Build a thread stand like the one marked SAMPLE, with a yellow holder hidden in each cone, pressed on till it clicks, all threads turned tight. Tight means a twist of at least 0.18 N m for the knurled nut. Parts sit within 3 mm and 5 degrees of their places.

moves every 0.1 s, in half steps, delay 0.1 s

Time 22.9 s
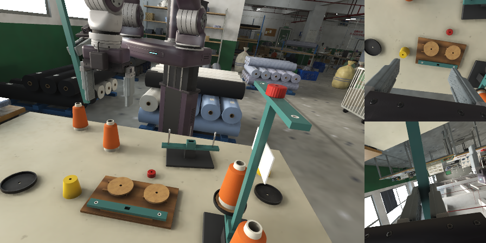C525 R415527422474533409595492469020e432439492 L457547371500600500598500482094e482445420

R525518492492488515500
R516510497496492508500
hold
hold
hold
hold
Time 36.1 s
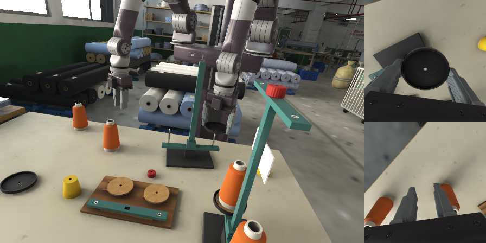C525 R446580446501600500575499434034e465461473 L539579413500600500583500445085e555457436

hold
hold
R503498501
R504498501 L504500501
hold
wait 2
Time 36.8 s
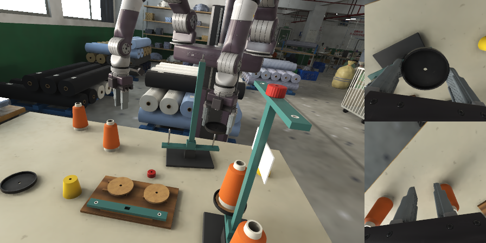C525 R446580445501600500575499434034e465461472 L540580412500600500583500445085e555457435

L501500502
L501502502
L502504499
L502506499
L503506501
L501506502
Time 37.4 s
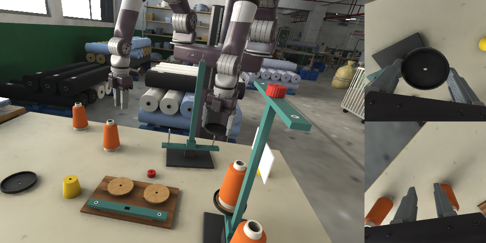C525 R446580445501600500575499434034e465461472 L540581412500600500583500445085e555459435

L501506502
L501506502
L503508501
L503508501
L503506501
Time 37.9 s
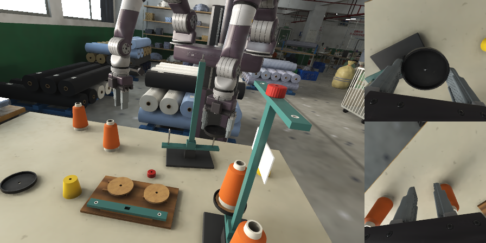C525 R446580445501600500575499434034e465461472 L540584412500600500583500445085e554460434

hold
hold
hold
R493496477500494500500 L501514502
R482494451501488502540 L501530502
R473492427501484502540e496528468 L502542499e496520495
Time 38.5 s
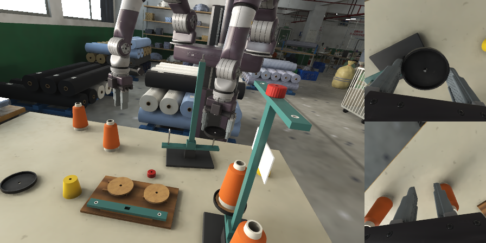C525 R446580444501600500576499435034e465461472 L540585413500600500583500445085e554462434

R469490415500482500540 L502544499e494540487
R475492428500484500540 L502544499e489538487
R485494452500490500540e499524490 L501538502e493536490
R492492475498496501540 L501524502
R498496494498498501531 L501512504
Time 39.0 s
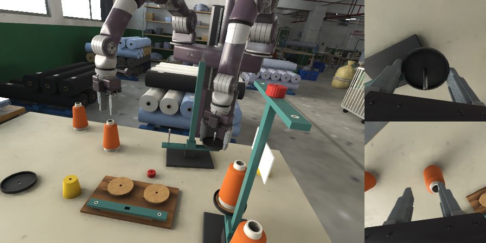C525 R439579426501600501584500446063e464469465 L539597412500600500583500445085e552472431

L503504503
L503500501500500500510
hold
hold
hold
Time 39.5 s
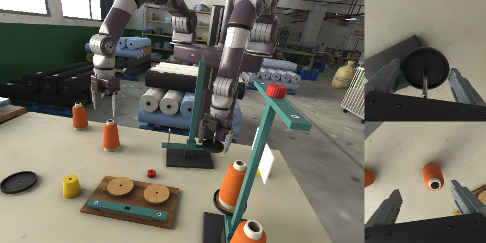C525 R438578425501600500584500446094e464470465 L540599412500600500583500445094e552474430

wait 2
L501496502
L501476502
L504452501
L513426494498496501500
L527414485500492500500
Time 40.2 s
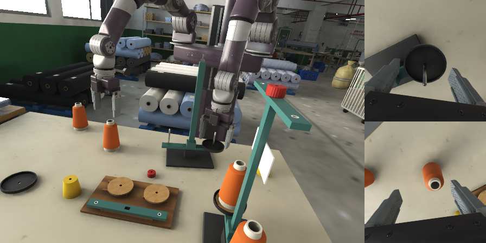C525 R438579425501600501584500446094e464470465 L540592412500600499583500445094e552470431

L547422468502484499500
L567440453501476497500
L580460443499472498500
L586478439500470500500
L584500440500470500500
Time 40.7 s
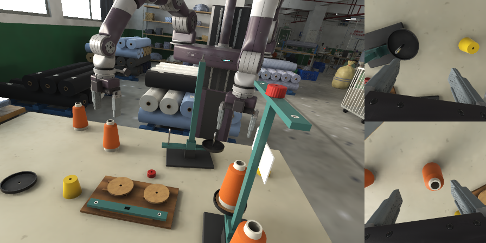C525 R438578425501600500584500446094e464470465 L555576401500600499592500461094e565455430

L577516446501474497500
L561518460499480498500
L541514472499486498500
L521506487
hold
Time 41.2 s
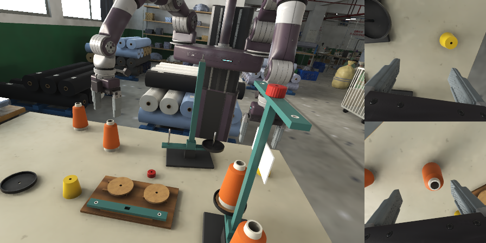C525 R439578424501600500584500446094e464470465 L571579390500600500598500479094e577460423

hold
L501500502
hold
B504496503
B510488507
